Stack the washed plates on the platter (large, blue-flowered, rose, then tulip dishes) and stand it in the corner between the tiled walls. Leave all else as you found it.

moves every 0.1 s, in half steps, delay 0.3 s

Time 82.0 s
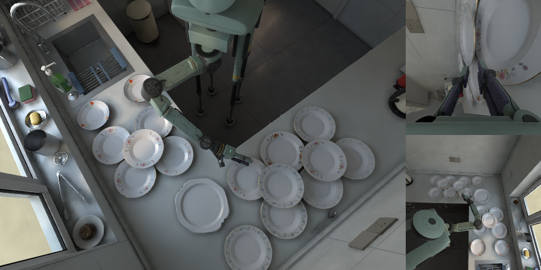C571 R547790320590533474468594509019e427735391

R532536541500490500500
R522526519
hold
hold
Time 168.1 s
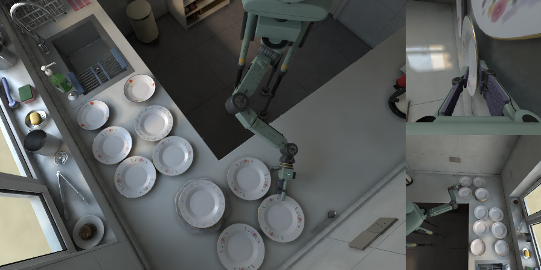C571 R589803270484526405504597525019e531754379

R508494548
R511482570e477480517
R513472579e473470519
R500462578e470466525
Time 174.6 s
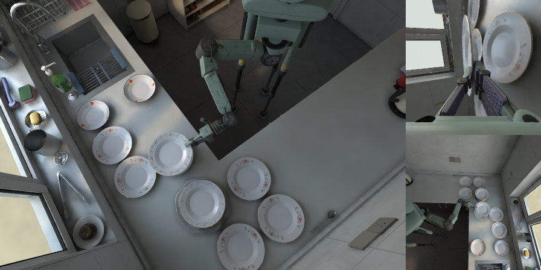C571 R471774330415532457528595515004e495729439

R557494406500480500500e516514438
R558500404497480501500e522516432
R558506404497482501500e526518430
R557512406499486502500e530524425
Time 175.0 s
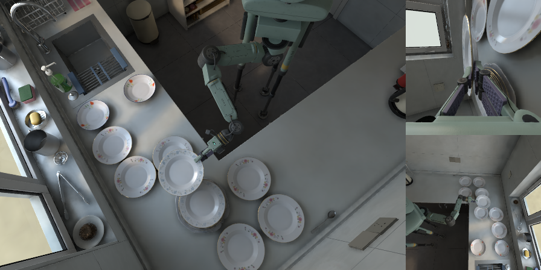C571 R483771310425534444527594521004e498729427

R553518413499490502500e535526426
R542530429497494501500e530532439
R529534452497496501500e523528455
R514524478
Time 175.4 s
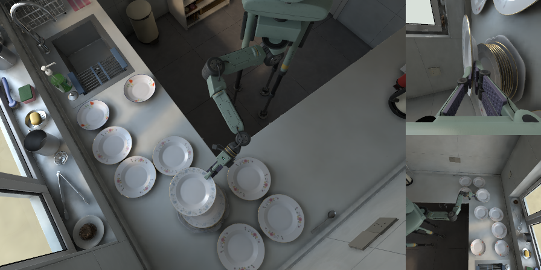C571 R497773288433535435525594525004e505734408

hold
R499498502
R499498502496500503500
hold
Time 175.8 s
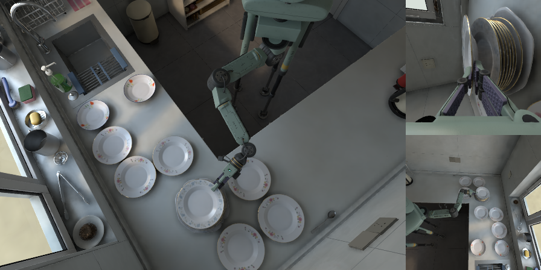C571 R503779279435536433525593526004e509738402

R500498500
R499496502498500503500
hold
R502502501
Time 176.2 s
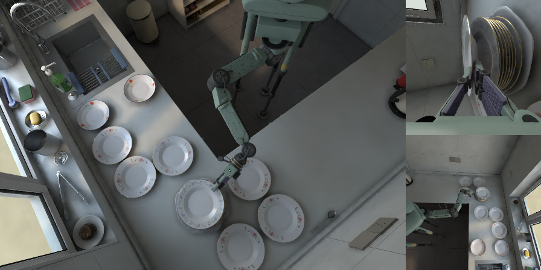C571 R503779279435535433525594525004e508738402

R507512499498500503500
R507518499
R504516500498500503500
R499510502
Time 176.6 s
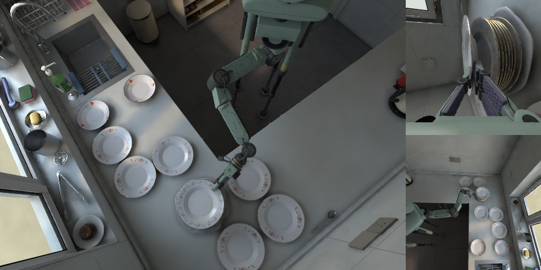C571 R503780279435535433524594525004e508738402

R499506502
R499504502500500500514
R500500500500500500511
R500498500
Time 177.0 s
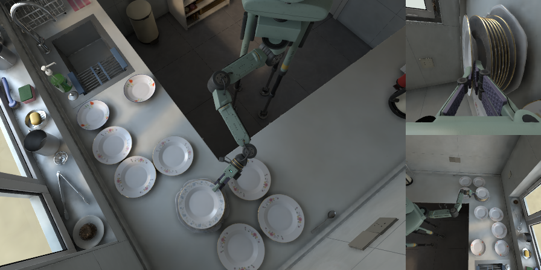C571 R503783279434534433523594525004e509741401

hold
hold
hold
R498498499506500494506
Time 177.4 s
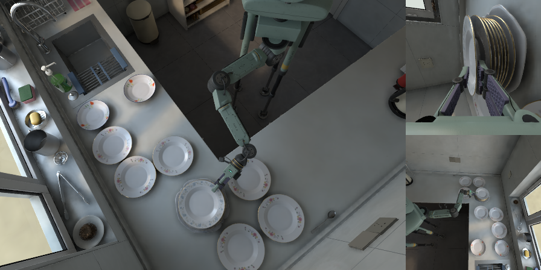C571 R503783279435535433524594526017e509741401

R497494498516500484500
R495490497525500475500
R497494496527500472500
R497498496527500472500
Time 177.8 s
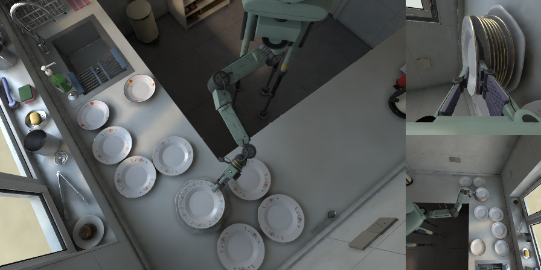C571 R503784279436539434526592528019e509741401

R499500497529500473500
R505498503523500479500e516490484
R512498511511500488500
R520496518
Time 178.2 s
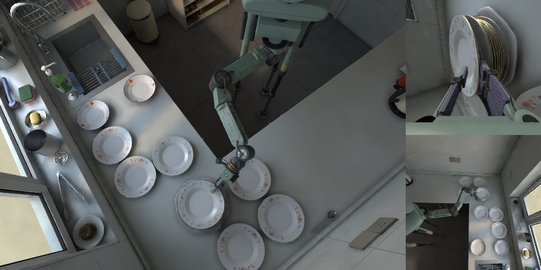C571 R502783278446563444543578546024e510738400

R521496523
R530494528
R538494539e489478524
R534492558498504503496
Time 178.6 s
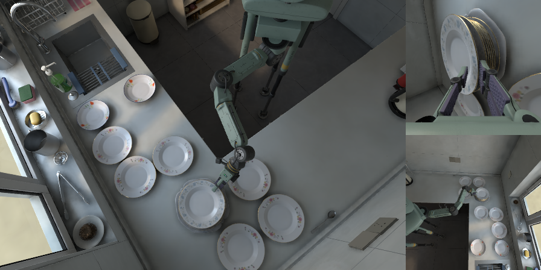C571 R506782282451571450549570552023e511736399

R513494576495508509500
R483498580490514513500
R454506575488520518500e475486548
R440514570486524522500e481490538
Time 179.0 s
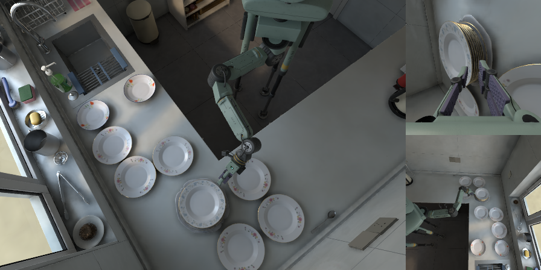C571 R512781291449569449548572550021e509732404

R440518570486524524500
R445520577485524526500
R450522585484524525500
R457526588486524522500e483510530
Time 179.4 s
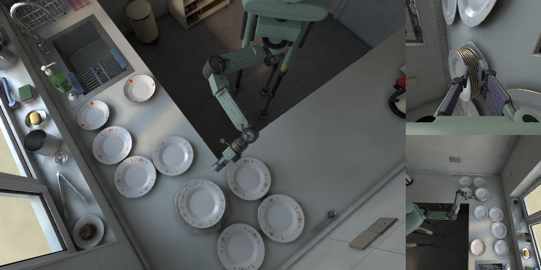C571 R503782306433556451544583536019e503729414

R461530595487522520500e485510531
R463536591489518519500e485512531
R459544585491516516500e483522530
R461546565493512512500e486526522
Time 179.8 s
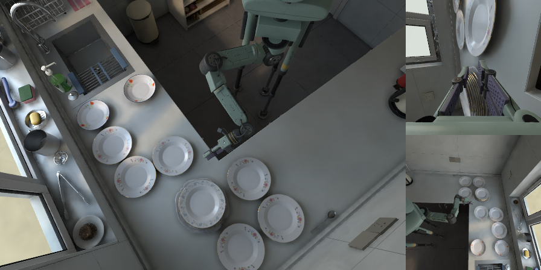C571 R493787324418538458533592519019e499731421

R464546540496508507500
R475534516498506503500
R489516503
hold
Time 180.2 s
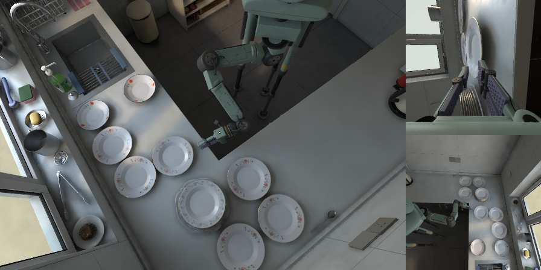C571 R484796340411527464525596510019e496735427

R500500500
hold
R487508495
R465522485
R448528478499500502500
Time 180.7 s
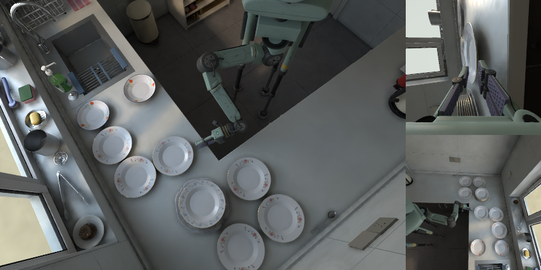C571 R482799341410526466524597509019e495738428

R448520478499498502500
R456510485e499502502
R467504489e501498498
R482500492500500500481
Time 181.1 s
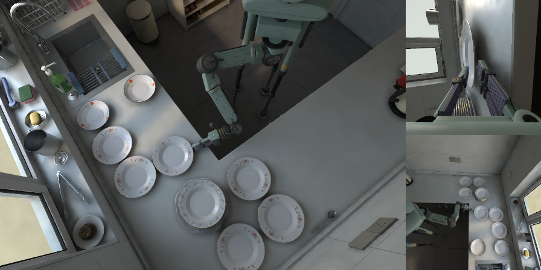C571 R476803338409525466524597509019e495741427

R491500495
hold
hold
R502484501
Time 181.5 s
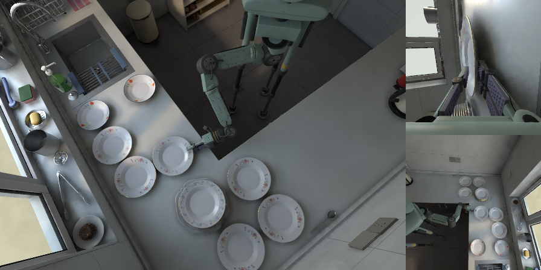C571 R468804335409525466523597509016e495741427

R504462500500498500500
R515434497500496500500
R529414493500494500500e510442515
R546406484499492502500e512446507
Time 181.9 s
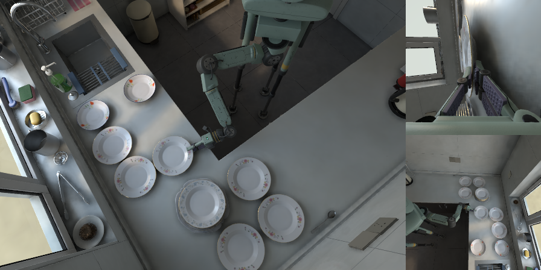C571 R468804335410526466524597509004e495741428

R559414473499488502500e506476506
R565424458500484500500e506488494
R566436443500482500500e509490480
R563444428500482500500e508508465
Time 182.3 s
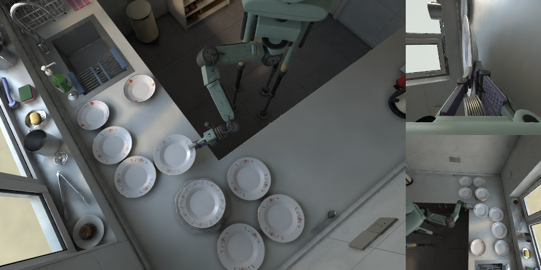C571 R474788334412528462526596511004e496730431

R556458417500482500500e509520455
R547468407500482500500e515516444
R540476401500484500500e523506438
R534484398500486500500e529508432
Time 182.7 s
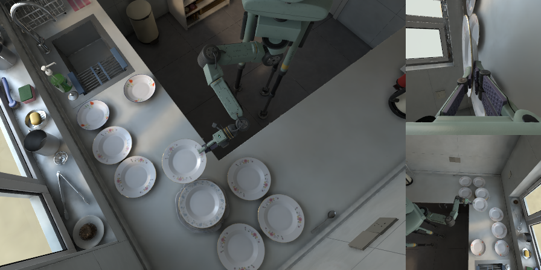C571 R488774323418531453527595516004e497729428

R531492396498488499500e533514429
R530502398497488501500e535518430
R529512399499490502500e538528427
R526524416499492502500e536530435
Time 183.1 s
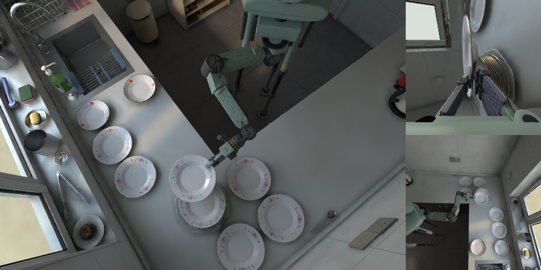C571 R497770302424534444527594521004e502732415

R521538443e528528454
R513532468
R505518487
hold
